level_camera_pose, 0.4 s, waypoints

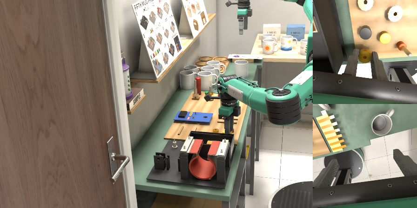R 453 542 2247, 0 100 0, 39 0 92, 110. L 252 790 1515, 0 100 0, 54 0 84, 24. Base. Camera 849, -3 39 92, 100 7 0
R613635812500600500539500592110 L563698629500600500554500584024 B500500500

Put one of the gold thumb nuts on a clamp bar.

L552676615500600499524501597000
